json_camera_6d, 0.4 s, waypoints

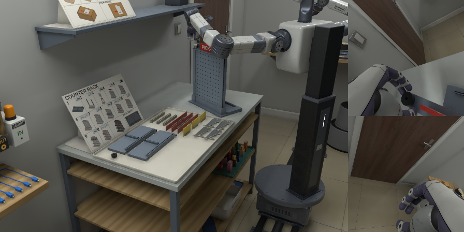R 928 -625 2372, -2 92 40, -50 -35 79, 17, tips 15 31 125, 24 63 125, 6 63 126, -10 40 66, -22 39 59. L 134 -426 2026, 2 92 40, -14 40 -91, 31, tips 15 -24 124, 24 -70 126, 7 -69 126, -10 -40 60, -22 -40 54. Base. Camera 791, -2 -92 -40
{"right": {"position": [0.928, -0.625, 2.372], "rotation": [-0.864, 0.183, -0.470, -0.503, -0.355, 0.788], "gripper": 0.017, "thumb": [0.015, 0.031, 0.125], "index": [0.024, 0.063, 0.125], "middle": [0.006, 0.063, 0.126], "ring": [-0.010, 0.040, 0.066], "little": [-0.022, 0.039, 0.059]}, "left": {"position": [0.134, -0.426, 2.026], "rotation": [0.989, 0.036, -0.142, -0.144, 0.398, -0.906], "gripper": 0.031, "thumb": [0.015, -0.024, 0.124], "index": [0.024, -0.070, 0.126], "middle": [0.007, -0.069, 0.126], "ring": [-0.010, -0.040, 0.060], "little": [-0.022, -0.040, 0.054]}, "base": [0.000, 0.000, 0.000]}

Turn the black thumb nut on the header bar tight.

{"right": {"position": [0.927, -0.625, 2.372], "rotation": [-0.864, 0.183, -0.469, -0.503, -0.355, 0.788], "gripper": 0.017, "thumb": [0.015, 0.030, 0.124], "index": [0.024, 0.062, 0.125], "middle": [0.006, 0.063, 0.126], "ring": [-0.010, 0.040, 0.065], "little": [-0.021, 0.039, 0.059]}, "left": {"position": [0.133, -0.427, 2.026], "rotation": [0.778, -0.264, 0.569, 0.627, 0.298, -0.719], "gripper": 0.030, "thumb": [0.015, -0.024, 0.124], "index": [0.024, -0.070, 0.126], "middle": [0.007, -0.070, 0.126], "ring": [-0.010, -0.040, 0.063], "little": [-0.021, -0.038, 0.058]}, "base": [0.000, 0.000, 0.000]}
